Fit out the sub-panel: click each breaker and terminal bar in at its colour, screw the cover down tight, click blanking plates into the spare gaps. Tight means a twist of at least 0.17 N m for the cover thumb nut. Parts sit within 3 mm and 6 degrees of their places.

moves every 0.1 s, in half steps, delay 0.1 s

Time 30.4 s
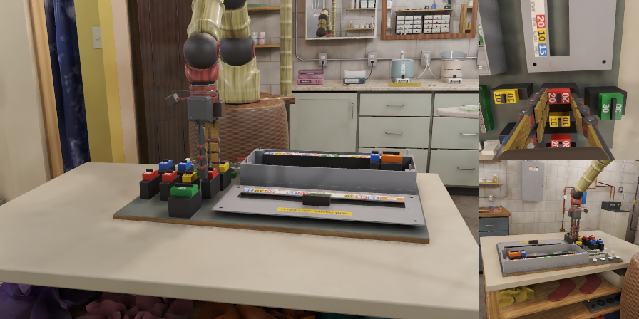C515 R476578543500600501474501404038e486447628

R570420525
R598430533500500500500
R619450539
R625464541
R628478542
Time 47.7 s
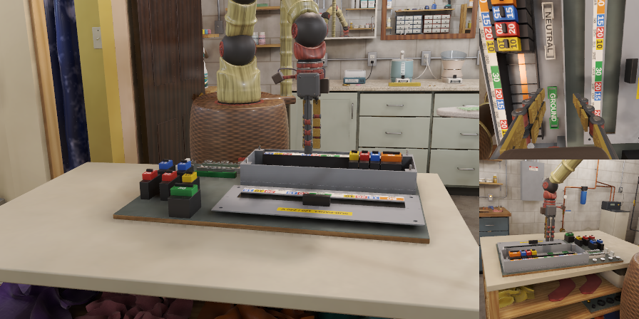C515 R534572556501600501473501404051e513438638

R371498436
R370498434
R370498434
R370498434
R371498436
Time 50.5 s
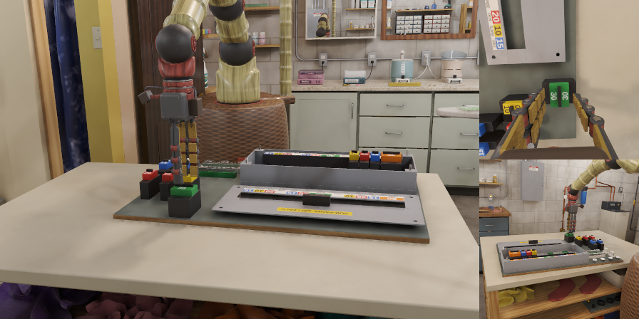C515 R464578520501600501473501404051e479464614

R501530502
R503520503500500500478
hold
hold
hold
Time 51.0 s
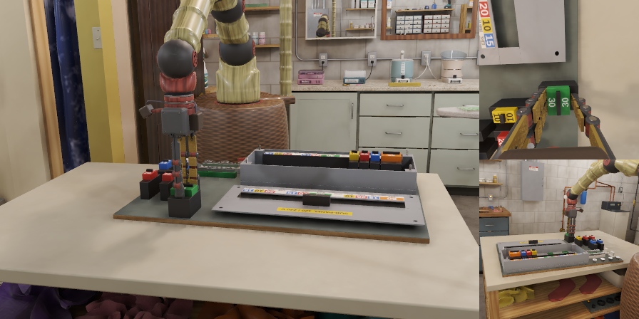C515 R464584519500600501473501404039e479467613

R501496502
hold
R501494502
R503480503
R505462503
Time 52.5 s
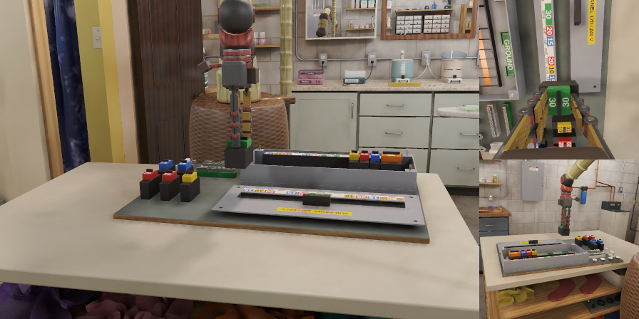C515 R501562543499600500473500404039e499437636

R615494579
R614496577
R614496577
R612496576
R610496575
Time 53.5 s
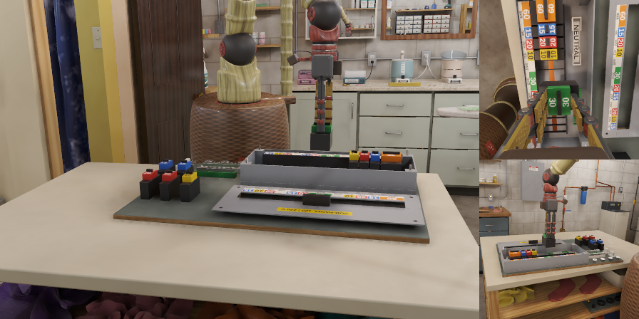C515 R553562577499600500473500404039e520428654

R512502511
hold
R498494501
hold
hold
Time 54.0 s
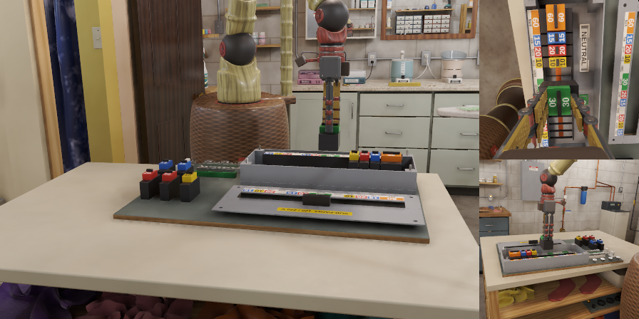C515 R556563579500600501473501404039e521428655

hold
hold
R494496502
hold
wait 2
R497506500
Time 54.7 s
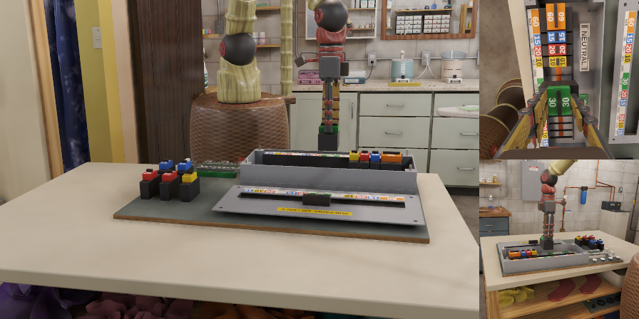C515 R555563579500600501473501404039e521428655

R497520500
R497536503
R498542501
R497542503
R497542503
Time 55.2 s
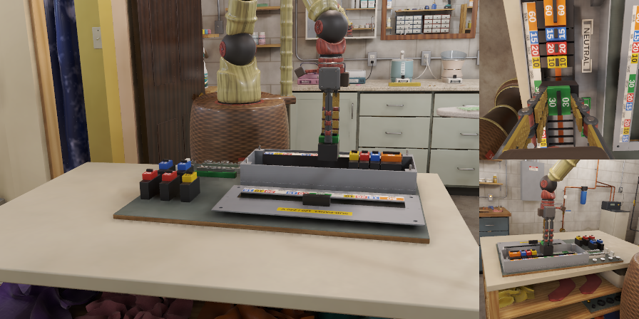C515 R555572579499600501473501404039e523432650

R497534503
R498526501
R498518501
R497518503497500500509
R498520501
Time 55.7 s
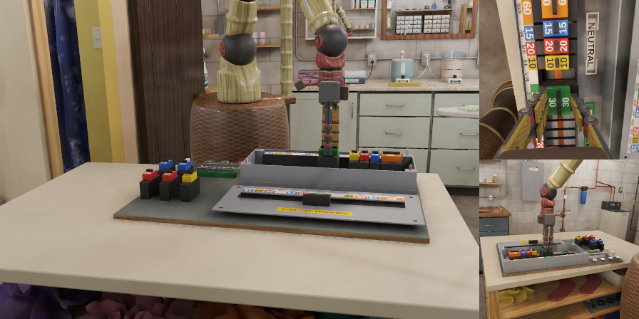C515 R555580579499600500473500404039e524436647

R498516501
R497522500
R497528503
R497534503
R497536503
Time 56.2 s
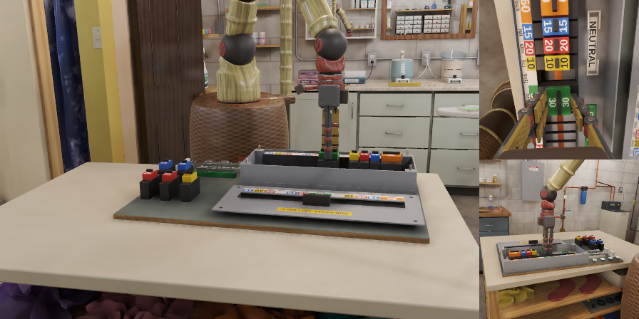C515 R556581580500600500473500404039e525437646

Re511514478
R497530503
R498516501
R497502500
R497494500
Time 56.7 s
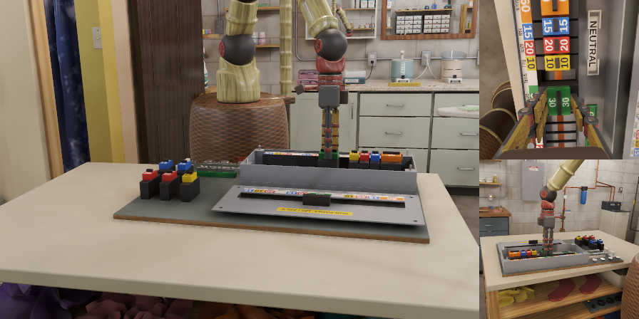C515 R556581580500600501473501404040e525437645

R497490500498500501510
R497488500498500501509
hold
R498490501499500498500
R497494505
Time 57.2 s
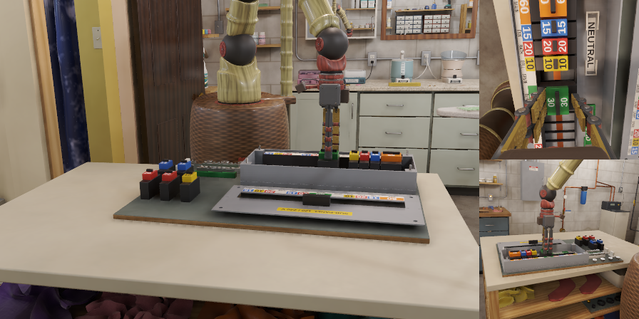C515 R556580579499600500473500404049e525436647

hold
hold
hold
R497482503
R493466501500500500503
R469454494
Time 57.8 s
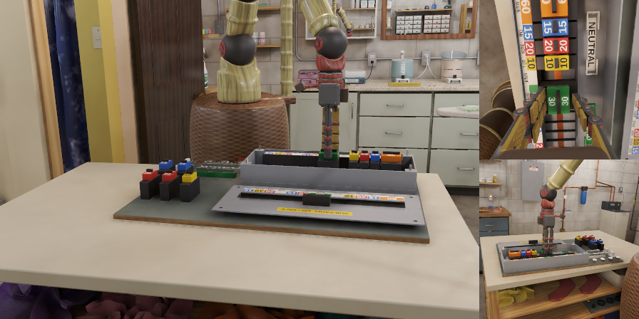C515 R555578579499600500473500404049e524434648

R440456487
R406468474
R381484466
R368496464
R367500465
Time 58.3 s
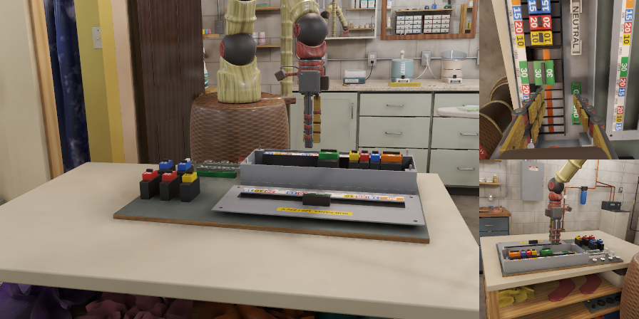C515 R536571574500600501473501404052e512431648

R370498465
R370498465
R368496464
R367496465
R367496465
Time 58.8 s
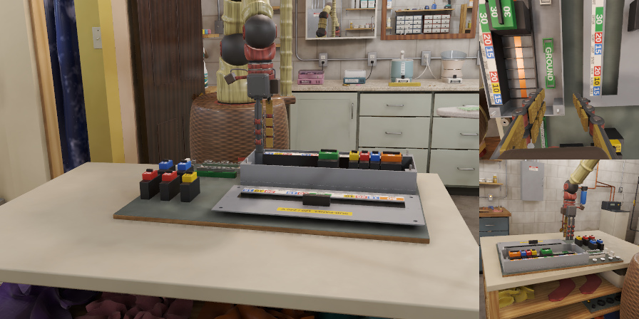C515 R504571565501600501473501404052e497433643

R367498465
R368498464
R368498464
R374498464
R379498468
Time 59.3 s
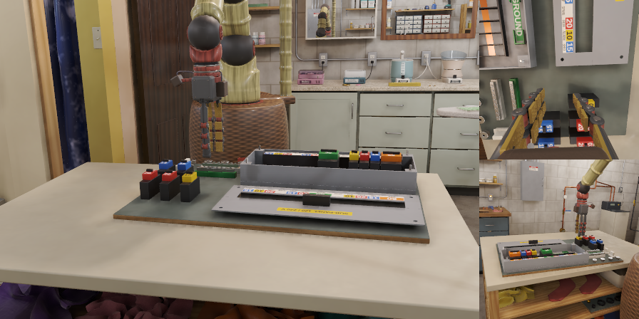C515 R471571556501600501473501404052e482438637

R397502474
R420506478
R450514487
R475516495
R492510499
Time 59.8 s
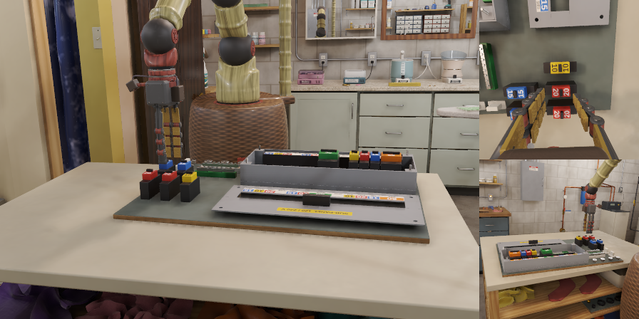C515 R450574550501600501473501404052e473444632

hold
hold
hold
hold
R504498502
R507498502
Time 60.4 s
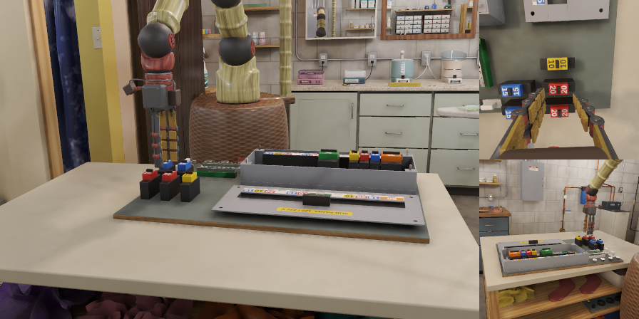C515 R449575549500600501473501404052e473444632

hold
hold
hold
R503504503
R503516503
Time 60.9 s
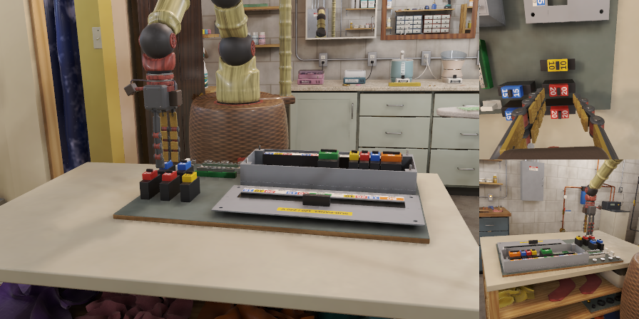C515 R450576549500600501473500404052e473444632

R503530503
R501536502500500500483
R501530502
R501518502498500501478
R501506502
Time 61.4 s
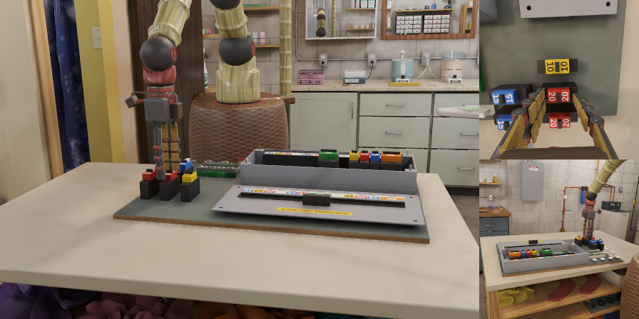C515 R450583549500600501473501404050e473448629

R503500503500500500500
hold
hold
hold
R501494502
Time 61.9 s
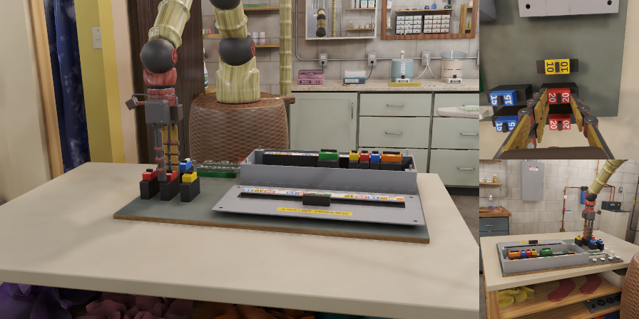C515 R450584549500600501473501404039e473449629

R501482502
R501464502
R503432503
R509410508
R540404516
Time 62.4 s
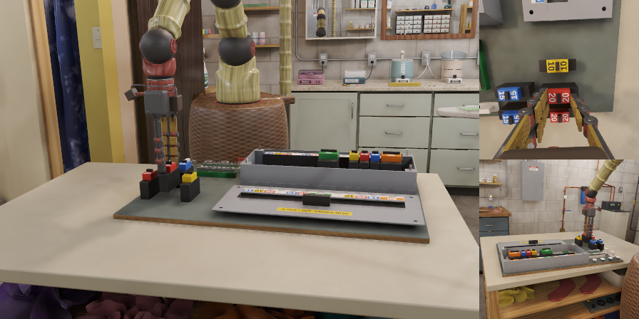C515 R450573549500600500473500404038e474443633

R577420530
R609446540
R622470544
R628490547
R626496546
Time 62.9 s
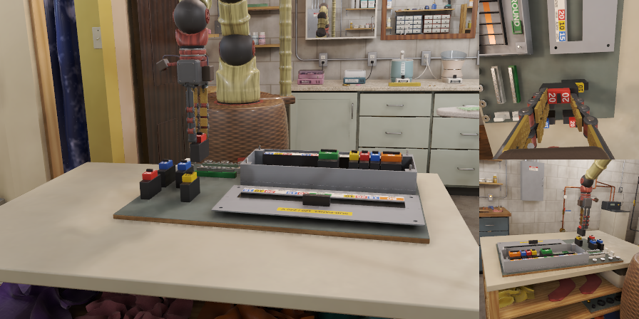C515 R475562558499600500473500404038e487431644

R625498547
R626498549
R628496547
R628496547
R626498546
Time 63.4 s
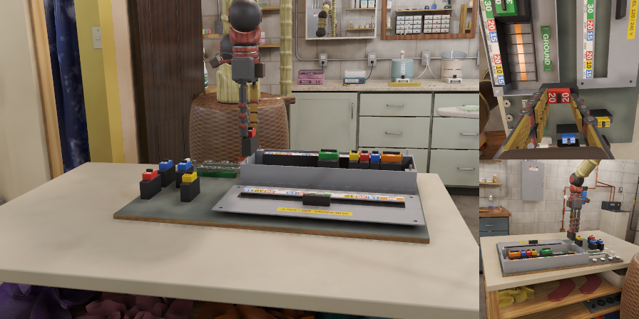C515 R507561569499600500473500404038e500426652

R625498547
R621498545
R614496543
R598496536
R578498529
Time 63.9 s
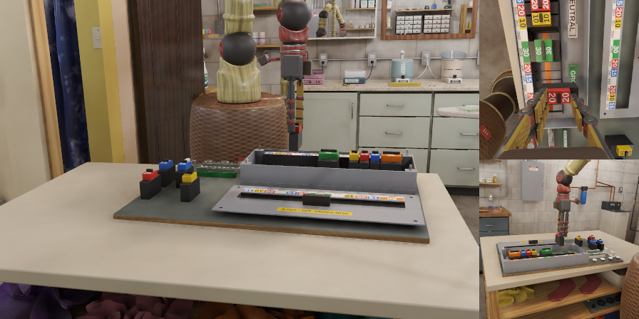C515 R536562580499600500473500404038e512425657

R553502521
R531504513
R514502507
hold
hold
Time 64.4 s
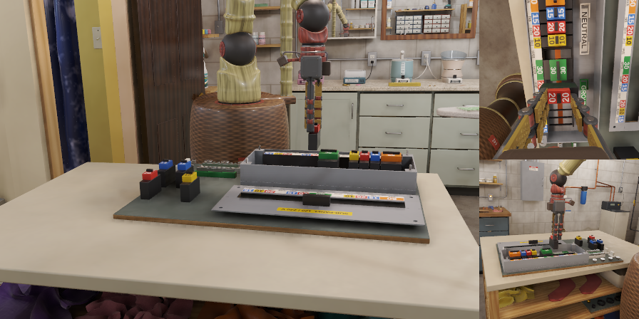C515 R544563583499600501473501404038e515425658

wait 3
R496496501
hold
R494496502
hold
hold
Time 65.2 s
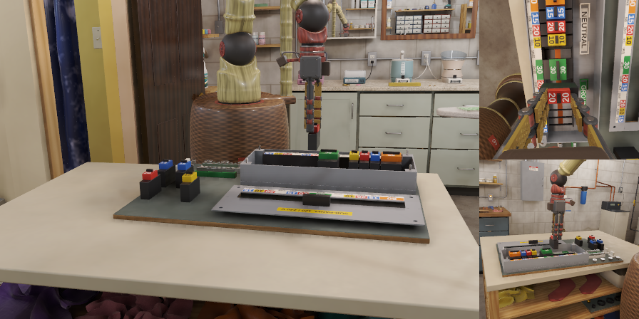C515 R544563583499600501473501404038e515425658

hold
R498508501498500501500
R500522500496500501500
R500538503494500502500
R499544506494500502500
R498546507
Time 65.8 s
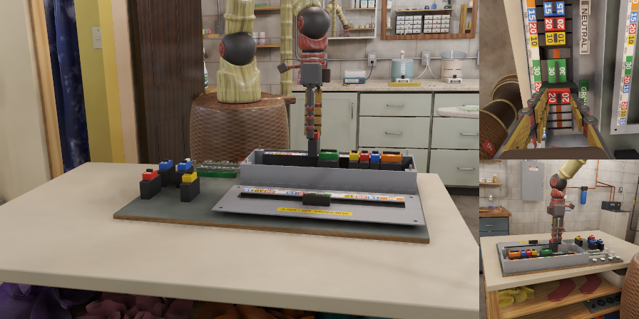C515 R544570583498600498473497404038e517428656

R498542504
R497536503
R498528501
R497518500502500499500
R496516498503500497509
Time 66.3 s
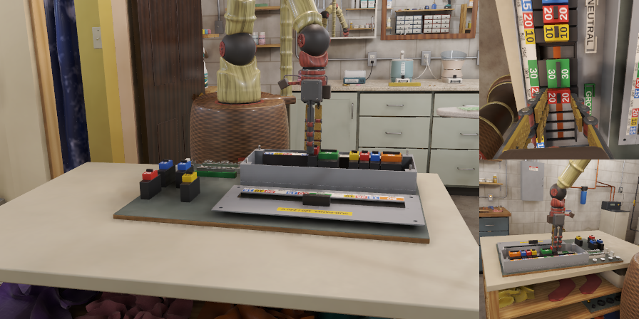C515 R544579583498600498473497404039e519432651

R497518497504500499510
R499520498
R499522498500500500500
R498526501500500500497
R500530503
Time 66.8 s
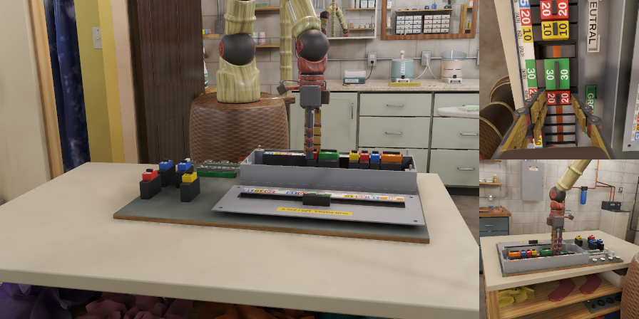C515 R544581582499600500473500404049e519434648

R498532504
hold
R500528503
R500514503
R500502503
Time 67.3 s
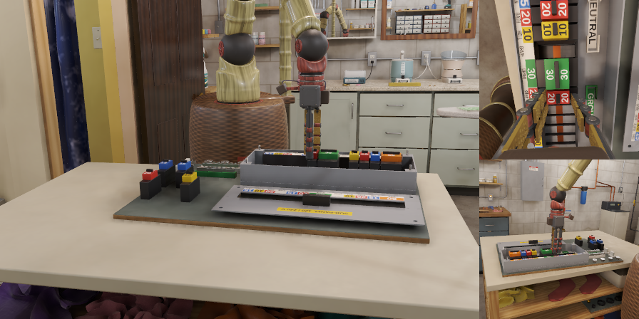C515 R544581583499600501474501404041e519435647

R500496500
R500490500498500501508
hold
R499488498
hold
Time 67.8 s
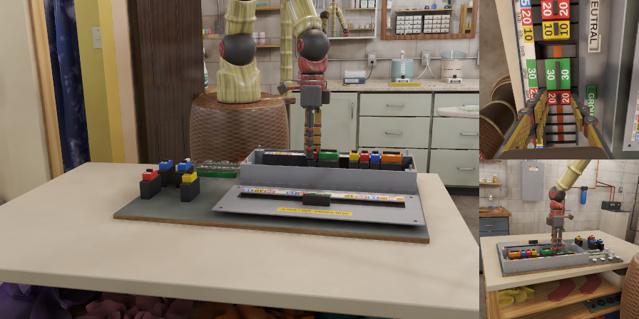C515 R544581583498600501474501404039e519434649

hold
hold
hold
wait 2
R497498503500500500490
hold
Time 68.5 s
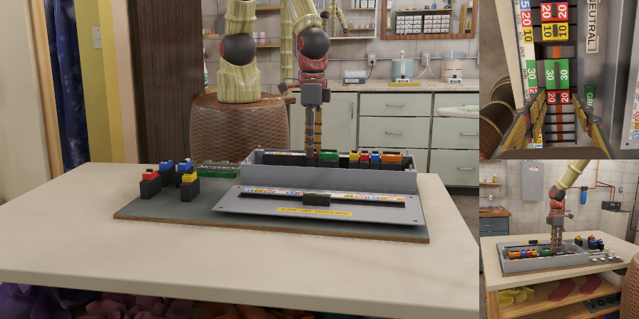C515 R544580582498600500474500404048e519433649

hold
hold
R498496501
hold
R497502500
R497514500
